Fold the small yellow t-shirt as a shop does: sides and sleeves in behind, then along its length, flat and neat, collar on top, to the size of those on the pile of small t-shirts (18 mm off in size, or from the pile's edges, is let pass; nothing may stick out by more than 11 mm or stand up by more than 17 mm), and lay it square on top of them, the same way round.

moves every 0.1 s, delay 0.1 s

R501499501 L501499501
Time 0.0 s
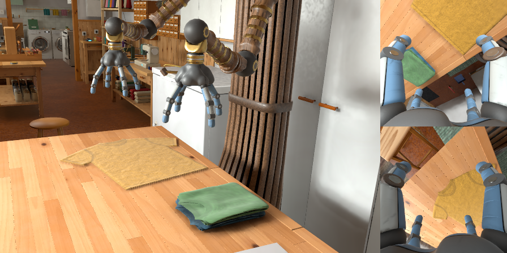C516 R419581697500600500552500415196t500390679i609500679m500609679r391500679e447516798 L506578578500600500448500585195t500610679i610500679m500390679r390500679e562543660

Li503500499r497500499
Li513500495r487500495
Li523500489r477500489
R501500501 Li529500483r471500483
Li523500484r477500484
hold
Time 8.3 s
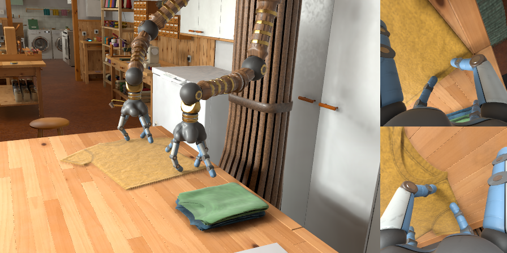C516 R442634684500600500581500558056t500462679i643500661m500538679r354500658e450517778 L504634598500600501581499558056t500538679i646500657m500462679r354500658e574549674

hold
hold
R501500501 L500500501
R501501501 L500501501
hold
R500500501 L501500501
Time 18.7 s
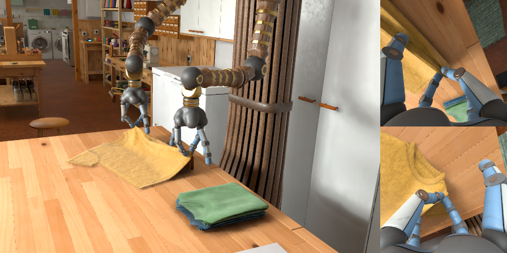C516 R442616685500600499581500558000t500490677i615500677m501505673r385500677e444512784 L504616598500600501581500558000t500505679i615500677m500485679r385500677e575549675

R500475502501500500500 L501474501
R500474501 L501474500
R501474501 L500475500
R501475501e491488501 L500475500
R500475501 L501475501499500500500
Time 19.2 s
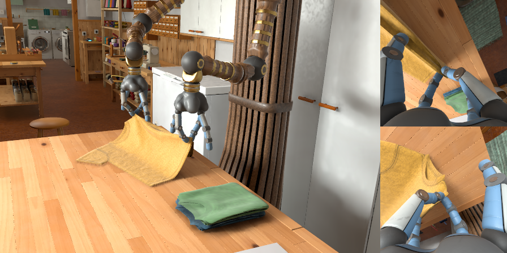C516 R442602685500600500581500558000t500490677i615500677m501505673r385500677e440507786 L504602598500600500581500558000t500505679i615500677m500485679r385500677e574549674

R500475501 L501475501
R501476501 L501476501
R501478502 L501478500
R501481501 L501481500
R500484501 L501484501
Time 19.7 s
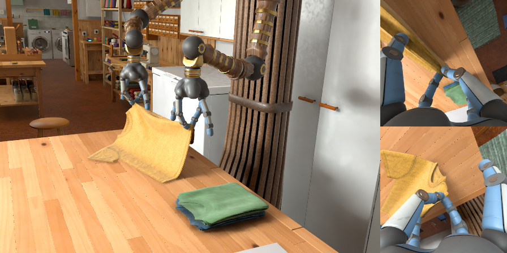C516 R442591685500600500581500558000t500490677i615500677m501505673r385500677e436503788 L504591598499600499581501558000t500505679i615500677m500485679r385500677e573549672

R501486501 L501487501
R501489501 L501489501
R501491501 L501491501
R501494501 L500494501
R500496501 L500496500
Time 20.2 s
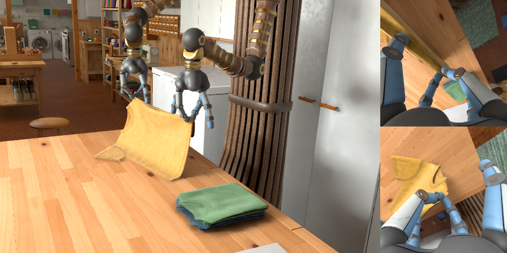C516 R442586685500600500581500558000t500490677i615500677m501505673r385500677e435501788 L504586598500600500581500558000t500505679i615500677m500485679r385500677e572548671

hold
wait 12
R501499501 L501499501
hold
Re498501497 Le497503496
L501500501
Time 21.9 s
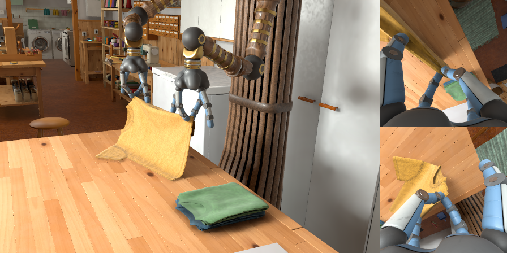C516 R441585685500600500581500558000t500490677i615500677m501505673r385500677e435500788 L504585598500600500581500558000t500505679i615500677m500485679r385500677e572549671

hold
hold
L501499501
hold
hold
hold
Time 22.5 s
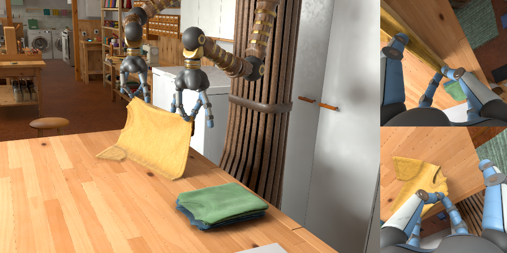C516 R441585685500600500581500558000t500490677i615500677m501505673r385500677e434501788 L504585598500600500581500558000t500505679i615500677m500485679r385500677e572549671

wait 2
Le501500493
hold
Le503499492
hold
Le504498491
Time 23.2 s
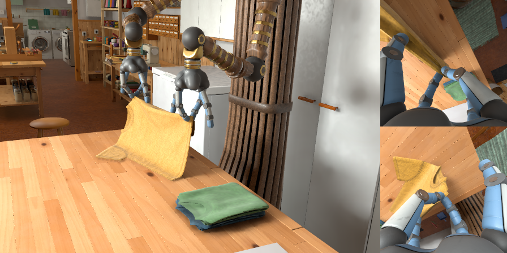C516 R441585685500600500581500558000t500490677i615500677m501505673r385500677e434501788 L504585598500600500581500558000t500505679i615500677m500485679r385500677e574549669

hold
Le504499491
hold
Le505498490
hold
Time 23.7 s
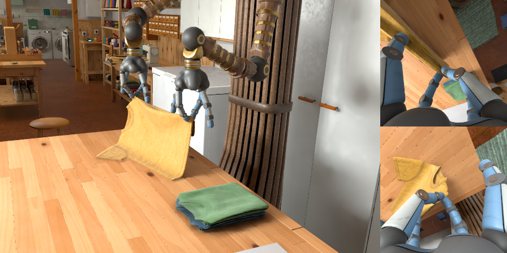C516 R441585685500600500581500558000t500490677i615500677m501505673r385500677e434501788 L504585598500600500581500558000t500505679i615500677m500485679r385500677e577549665

Le505498490
Le506498489
hold
Le505497489
Le507497487
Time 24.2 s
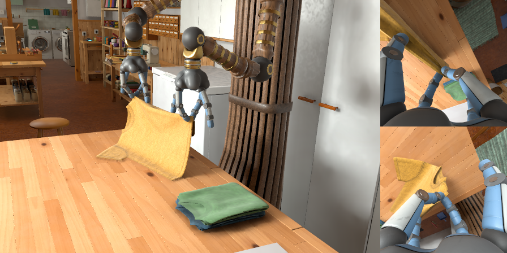C516 R441585685500600500581500558000t500490677i615500677m501505673r385500677e434501788 L504585598500600500581500558000t500505679i615500677m500485679r385500677e580548662

Le507497487
Le506497488
Le506496487
Le507495486
Le508495485
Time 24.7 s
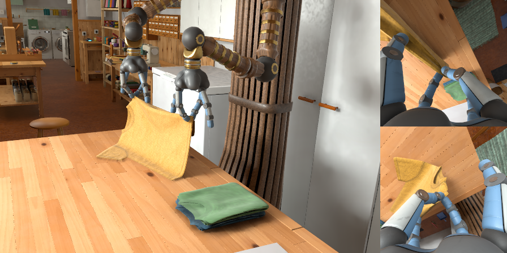C516 R441585685500600500581500558000t500490677i615500677m501505673r385500677e434501788 L504585598500600500581500558000t500505679i615500677m500485679r385500677e585547657

Le508495485
Le508495484
Le508494483
Le509493482
Le509492481
